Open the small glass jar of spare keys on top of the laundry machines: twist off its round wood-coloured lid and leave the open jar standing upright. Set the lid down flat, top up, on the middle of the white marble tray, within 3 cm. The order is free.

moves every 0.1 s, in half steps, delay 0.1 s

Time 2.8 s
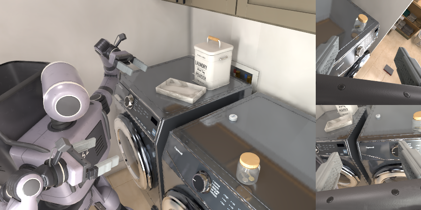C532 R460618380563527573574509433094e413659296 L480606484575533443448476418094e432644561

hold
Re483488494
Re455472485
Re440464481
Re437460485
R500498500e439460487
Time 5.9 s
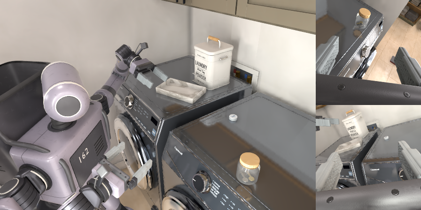C532 R481628386558498582580519444094e395640292 L501617475568542439439485422094e443642559

R538522506519496490500e548578507 L553528472508506501500e552506482
R535522508521496490500e547586513 L553528472508506501500e563512479
R539524508523492490500e548600523 L562532467510508501500e568514471
R541526509530490487500e548622539 L573538460510508501500
R541530509534490486500e544634557 L582544453510508501500
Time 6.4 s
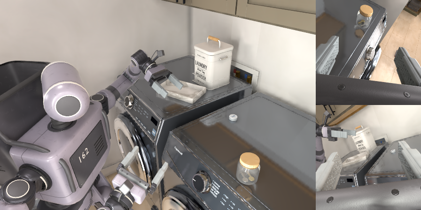C532 R492633388552476582585523453094e409660295 L516625467563548438434491425094e458644554

R540530506536492486500e536630572 L584548449510508501500
R534528504536492486500e528618579 L582548447510508501500
R528526503536492488500e523602585 L581546442510508501500
R526526503536490488500 L581546438508506501500
R522522500536490486500 L577544438506504501500
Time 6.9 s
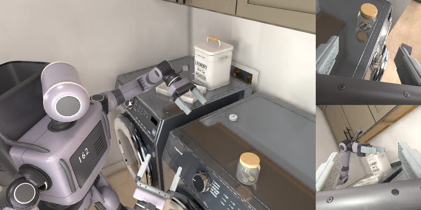C532 R501641389541445573591525468094e418693314 L538638452557554438428497430094e478649541

R520522500536490486500 L575544436504504500500
R516522500536492486500 L576542434504504500500
R514522500536492486500 L574542432
R512522497536490486500 L570542427502502500500
R513522495536490486500 L570542427
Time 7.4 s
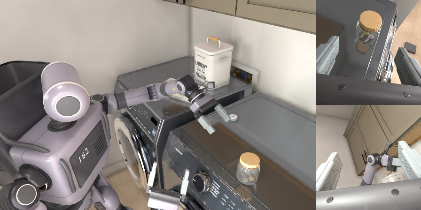C532 R506646389526419553597521485094e424707336 L558650434555557439426499433094e491653522

R511522495536492486500 L570540427500502500500
R511522495536492486500 L561534438
R511522495536490486500 L545524453500500498500
R510522497536490486500 L527512473
R511524495536490486500
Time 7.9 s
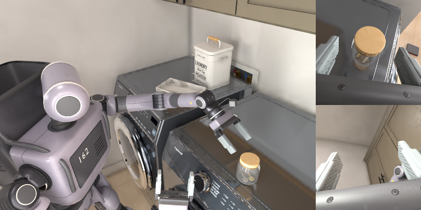C532 R509652388511404525599511499094e431708355 L573659418554558439425500434094e499655503

R511524495534492488500 L504498500
R509522495529492489500
R506516497521494492500 L500500500
R504506498511498495500
R500500500502500498500
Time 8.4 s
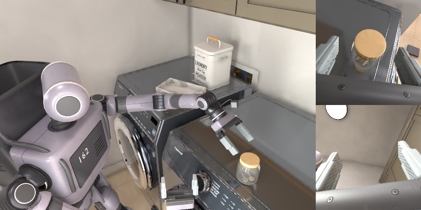C532 R511658387500400500600500508094e442701370 L574659417554558439425500434094e499654501

hold
hold
L507512491500500502492
L514526479
L519536470
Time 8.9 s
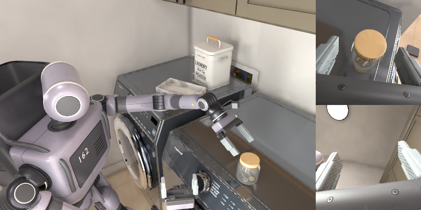C532 R511657387500400500600500508094e441701370 L575662415554558439425499434086e499655498

L522536468
L519532472
L515526477
L507516487
hold
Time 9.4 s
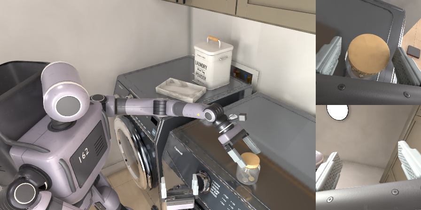C532 R511657387500400500600500508094e441701370 L579669409554558439425499434086e500657491

hold
L500498500500500500460
L502500500500500500460
L502500500500500500460
L500500500
L500500500500500500460
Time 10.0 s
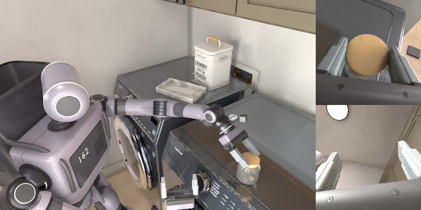C532 R511657387500400500600500508094e441701370 L580670409554558439425500434067e500657491

L500500500500500500490
L500500500500500500490
L500500500500500500490
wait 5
R500500500500454500500 L494478497500502500500
R500500500502410500500e507496477 L488454497500506500500
R500500500502392498500 L475426491500510498500
R500500500500388498500 L461414486500512498500
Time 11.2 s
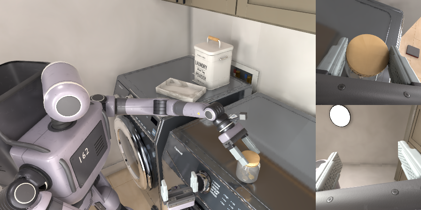C532 R511657387500400500592500539094e442701368 L579665408552558438424500435067e500655491

R500500500500388498500 L444414480500512500500
R500500500502390500500 L432422477500512500500
R500500500502388500500 L424424474498514500500
R500498500500388498500 L420428473498516500500
R500498500500388498500 L419434471500516500500
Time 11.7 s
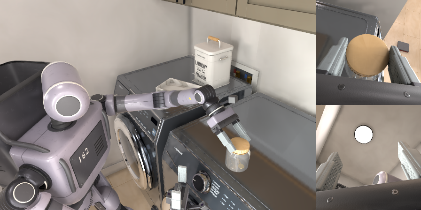C532 R511658387501400500515500599094e443699364 L564644403545558432417500444067e501646492

R500500498500390498500 L415440471500518500500
R500500498502390498500e510490483 L409444468500522500500
R500500500502388500500 L405450468500526500500
R500500500500388500500 L401462465500528500500
R500498500500388498500 L397470465500532500500
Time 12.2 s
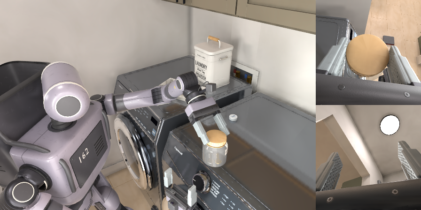C532 R511658387500400500423500564094e446697359 L540629395532558425408500460067e501639490

R500498502502388498500 L395482464500534500500
R500500500502388498500 L401490467500534500500
R500500500500388498500e509484489 L420496473500528500500
R500500500500396498500 L446498482500518500500
R500500500500434500500 L473500493498510500500
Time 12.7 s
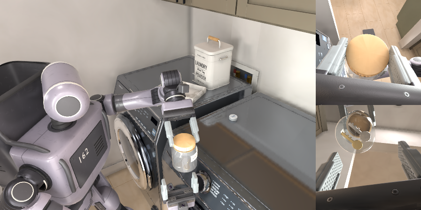C532 R511657387500400500409500458094e448694356 L513624386509558419401500489067e500638485

R500500500500476500500 L490500499
L500498500
hold
hold
hold
